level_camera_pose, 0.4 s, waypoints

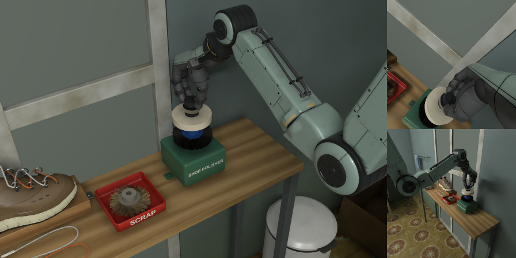R -15 607 908, 0 100 0, -60 0 80, 27, tips 18 33 148, 31 79 150, 8 79 149, -13 50 69. Camera 827, -1 61 79, 100 2 0
R496652477500600500440500580027t500500500i500500500m500500500r500500500

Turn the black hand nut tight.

R496651477500600500491500600012t505528491i498485495m499488495r500502498
